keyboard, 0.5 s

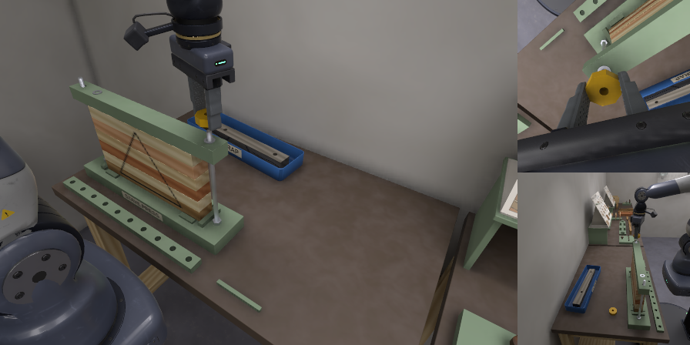R -81 268 484, 1 100 0, -60 0 80, 38. Base. Camera 1363, 1 62 78, 100 -2 0

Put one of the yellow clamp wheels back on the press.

> f7 x36
